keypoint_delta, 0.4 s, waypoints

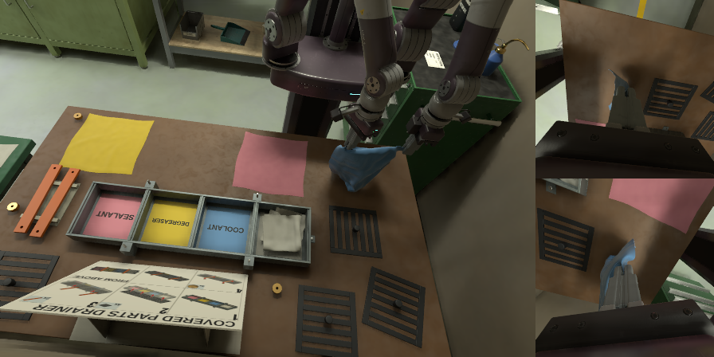R 295 601 508, 1 100 0, -41 1 91, 3. L 472 605 501, 0 100 -1, -9 -1 -100, 3. Base. Camera 812, 7 85 53, 100 -8 0

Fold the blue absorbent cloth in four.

R488461471497500505501500497 L490458465499499497500499506 B500500500
